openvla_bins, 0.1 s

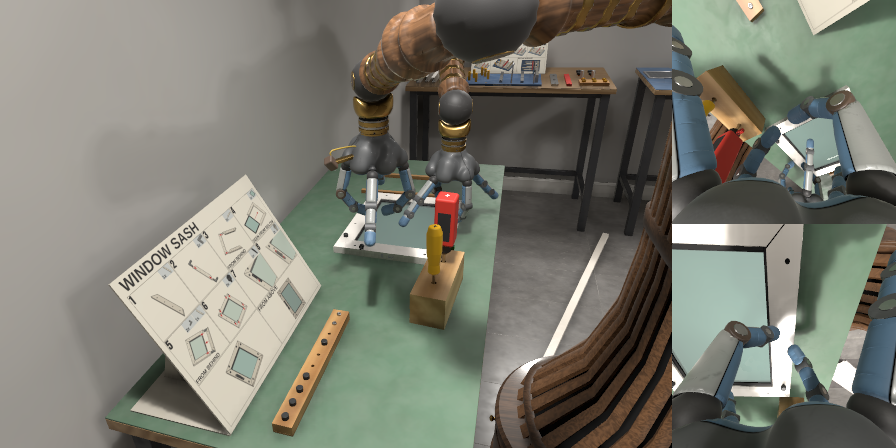R 300 -26 1322, 6 89 46, 45 39 -81, 24, tips 0 -22 179, 146 0 158, 0 22 179, -146 0 157. L 85 -22 1076, 6 89 46, -99 -1 15, 22, tips 0 20 163, 144 0 159, 0 -21 163, -146 0 158. Base. Camera 653, -6 -89 -46

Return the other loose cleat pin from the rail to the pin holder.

128 128 128 128 128 128 31 128 128 128 128 128 128 128 128 128 128 128 128 125 133 149 129 134 131 28 128 128 128 128 128 128 128 128 128 128 128 128 128 128 128
